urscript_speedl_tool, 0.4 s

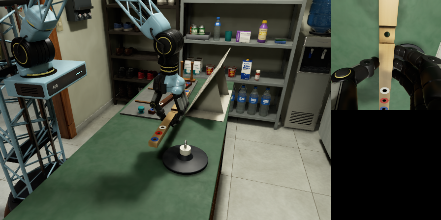R 13 439 821, 1 100 1, 95 0 -32, 25, tips 0 -25 175, 30 23 178, 0 23 178, -30 24 178. Base. Camera 574, 0 45 89, 100 0 0

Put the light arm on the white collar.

speedl(in_tool([-0.201, 0.132, -0.007, -0.01, 0.01, 0.00]), a=5)
rq_move(239)
set_thumb([0.000, 0.000, 0.000])
set_index([0.000, 0.000, 0.000])
set_middle([0.000, 0.000, 0.000])
set_ring([0.000, 0.000, 0.000])
set_base([0.000, 0.000, 0.000])
